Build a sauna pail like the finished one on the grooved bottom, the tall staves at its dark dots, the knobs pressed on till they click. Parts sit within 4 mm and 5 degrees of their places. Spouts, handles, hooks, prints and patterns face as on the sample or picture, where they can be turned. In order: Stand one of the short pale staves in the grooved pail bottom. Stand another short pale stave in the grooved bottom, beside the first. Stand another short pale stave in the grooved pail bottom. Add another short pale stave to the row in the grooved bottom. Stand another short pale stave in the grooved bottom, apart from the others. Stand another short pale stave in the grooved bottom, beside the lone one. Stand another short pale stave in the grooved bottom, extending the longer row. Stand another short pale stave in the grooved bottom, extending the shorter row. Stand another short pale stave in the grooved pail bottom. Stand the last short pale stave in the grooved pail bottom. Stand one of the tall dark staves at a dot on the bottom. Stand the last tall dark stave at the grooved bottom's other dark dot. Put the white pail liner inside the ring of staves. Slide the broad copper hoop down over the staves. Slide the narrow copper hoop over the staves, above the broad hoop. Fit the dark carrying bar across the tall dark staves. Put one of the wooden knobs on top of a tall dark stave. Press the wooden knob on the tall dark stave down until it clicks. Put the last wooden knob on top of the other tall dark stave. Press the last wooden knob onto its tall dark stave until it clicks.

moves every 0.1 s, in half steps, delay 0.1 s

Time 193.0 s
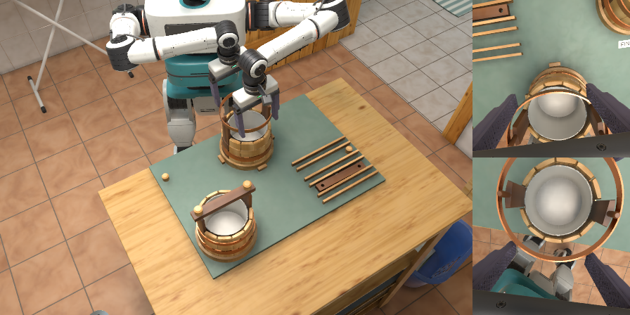C554 R490764507505600506414507449113e413706494 L510764473508600502414508449113e563694518

R508520488 L493524513
R505528487494500500500 L492532512503500510500
R505532487490500505500 L490536511500500513500
R507532487492502504500 L492534512500502511500
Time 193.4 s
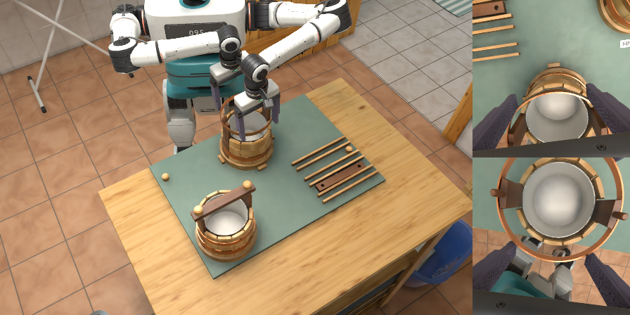C554 R490769507503600505414506449113e414707494 L510769473506600501414506449113e565696518

R507530487493502502500 L492534512502502507500e510510501
R505534487494500500500 L490538511502500507500e508510501
R505536487494500500500 L492540512504500508500
R507530487 L492534512
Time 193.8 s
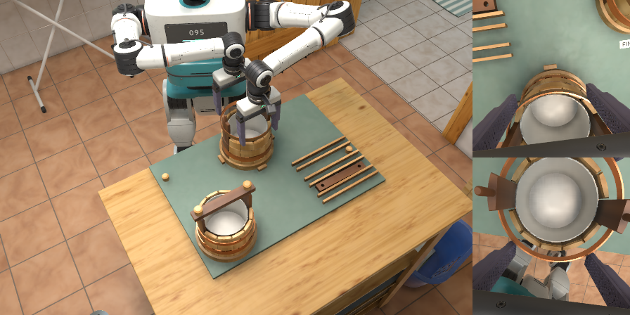C554 R490778507498600503414500449113e417709494 L510777473501600498414500449113e568699519

R507522486 L492526512
R508516484493500495500 L490518516
R511510481491500495500 L489514519509500505500
R513508477489500494500 L486514522511500506500
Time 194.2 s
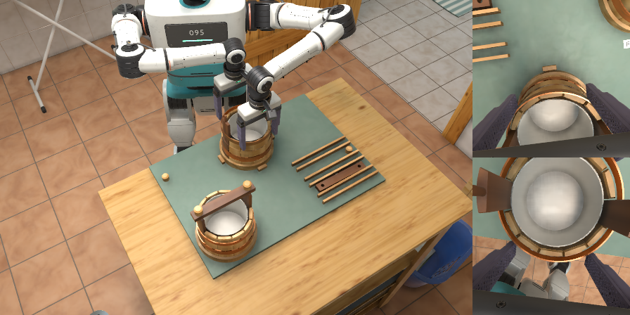C554 R490782507498600502414499449113e417712493 L510782473500600498414499449113e569701518

R514508473490500492500 L482512526513502507500
L482508526
hold
L482504526
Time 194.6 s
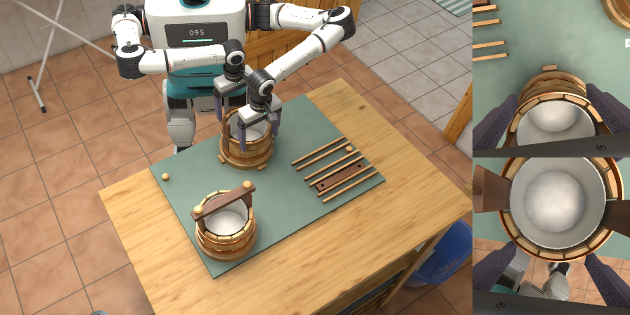C554 R490784507499600500414499449113e417713493 L510784473499600500414500449113e569702518

hold
R514498473
R514502473e499492502 L482510526
R514506473 L482516526
R514510473 L484518526
